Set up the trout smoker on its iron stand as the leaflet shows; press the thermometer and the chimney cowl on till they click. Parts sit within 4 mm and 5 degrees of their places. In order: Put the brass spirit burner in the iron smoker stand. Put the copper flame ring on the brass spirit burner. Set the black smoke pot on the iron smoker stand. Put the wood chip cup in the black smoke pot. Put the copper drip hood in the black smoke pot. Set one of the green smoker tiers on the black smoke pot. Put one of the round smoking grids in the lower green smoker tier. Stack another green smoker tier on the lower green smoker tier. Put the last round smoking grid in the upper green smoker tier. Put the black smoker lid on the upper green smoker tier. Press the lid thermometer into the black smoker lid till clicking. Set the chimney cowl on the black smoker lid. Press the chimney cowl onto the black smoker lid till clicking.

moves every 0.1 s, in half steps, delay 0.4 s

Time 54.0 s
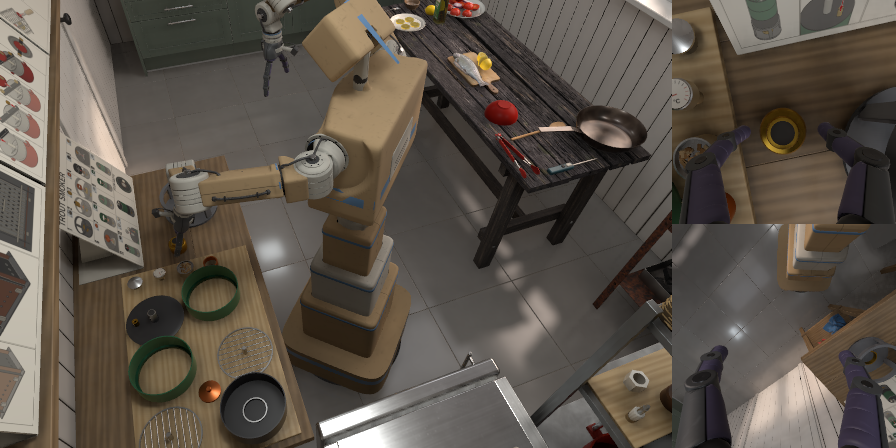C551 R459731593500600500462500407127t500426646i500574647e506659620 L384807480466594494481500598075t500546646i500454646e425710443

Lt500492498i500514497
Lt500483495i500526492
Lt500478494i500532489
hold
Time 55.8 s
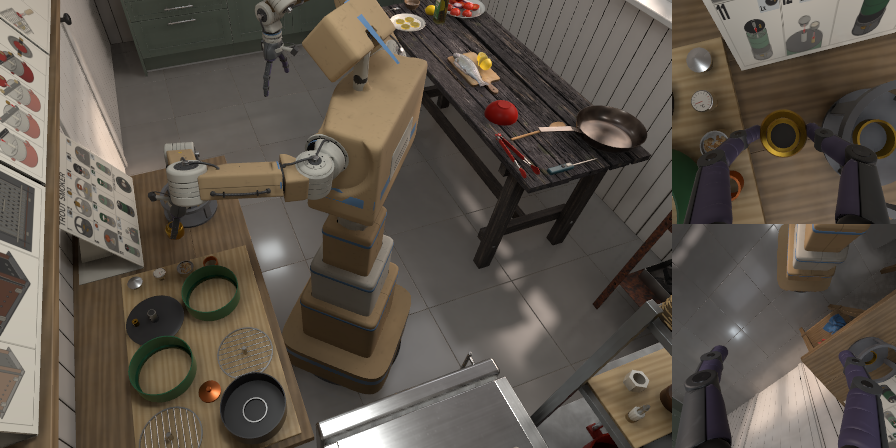C551 R459731593500600500462500407127t500426646i500574647e506659620 L384790484465594495485500599047t500532646i500468646e425702443

L507514596500520500500
L506538580501516502500
L506560566501514502500
L505562547501510502500
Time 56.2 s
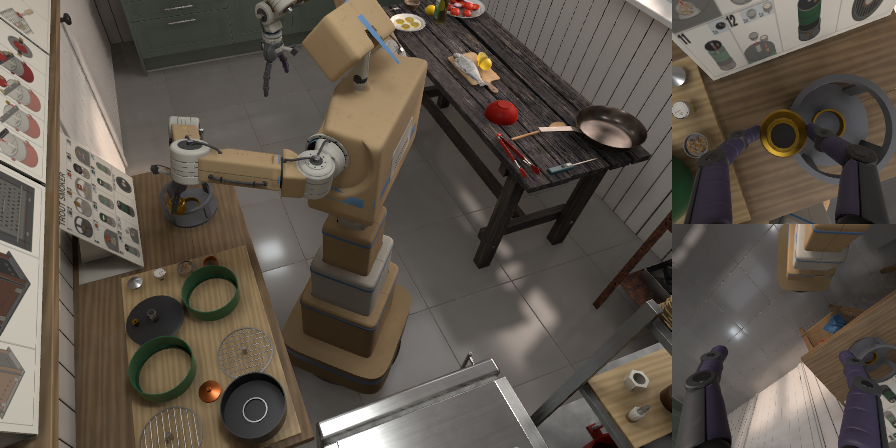C551 R459731593500600500462500407127t500426646i500574647e506659620 L384783503466594499497500600047t500532646i500468646e425697455

L503552534501508502500
L503526515
L503506505
L503498498
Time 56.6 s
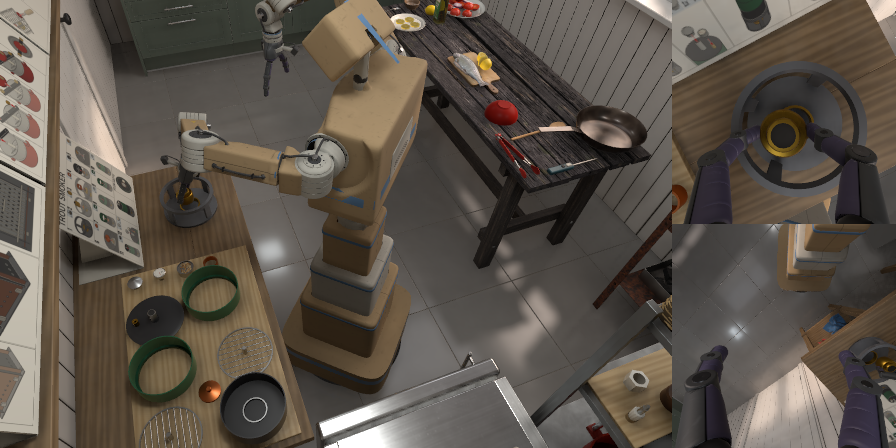C551 R459731593500600500462500407127t500426646i500574647e506659620 L384793520466594502508500600047t500532646i500468646e426703471

hold
hold
hold
L502498496
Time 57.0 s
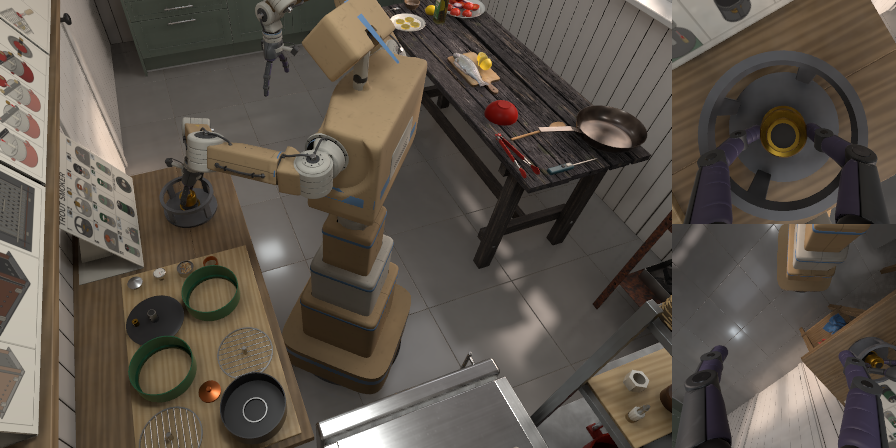C551 R459731593500600500462500407127t500426646i500574647e506659620 L384799523466594503511500599047t500532646i500468646e428708477

hold
hold
hold
L502510496
L501524497
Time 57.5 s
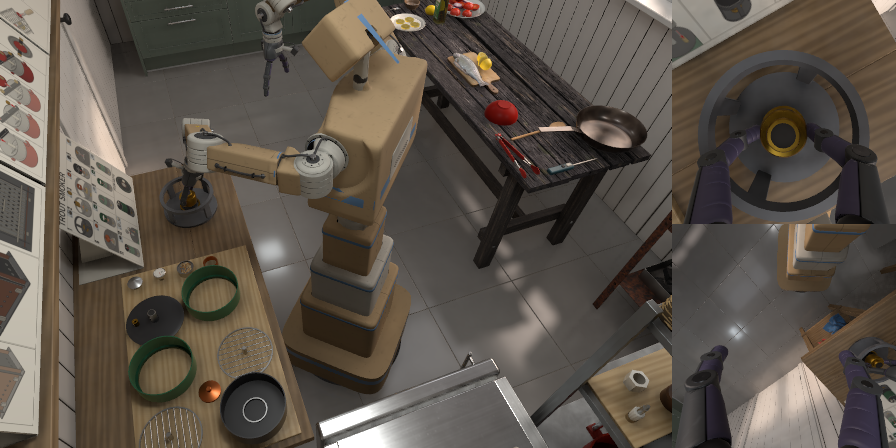C551 R459731593500600500462500407127t500426646i500574647e506659620 L384799523466594503511500599047t500532646i500468646e427708476

L502528499
L503522498
L504510499
hold
hold
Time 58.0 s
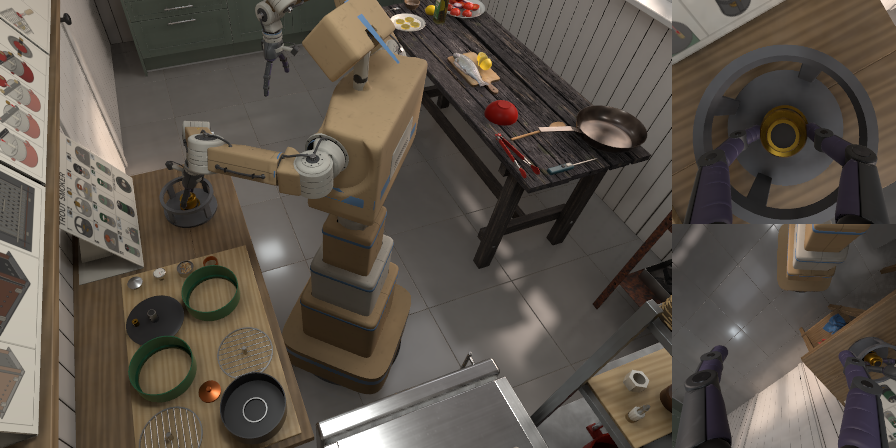C551 R459731593500600500462500407127t500426646i500574647e506659620 L384802523466594504511500599047t500532646i500468646e428710477

hold
Lt500489497i500518496
Lt500499500i500501500
Lt500502500i500498500
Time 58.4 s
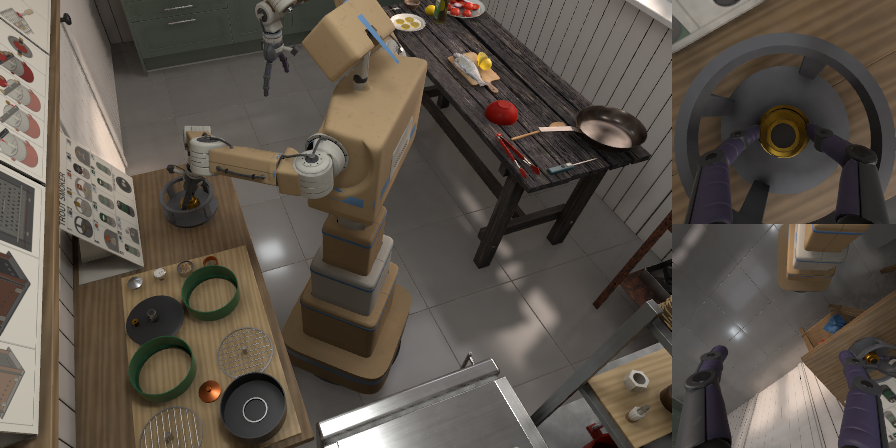C551 R459731593500600500462500407127t500426646i500574647e506659620 L384805523466594503511500599047t500532646i500468646e428712477

L503490498t500504500i500496500
L503466498t500510500i500490500
L504440495500498500500t500512500i500489500
L509424482500490500500t500508500i500492500
Re496502498 L519424463499480503500t500503500e492448474
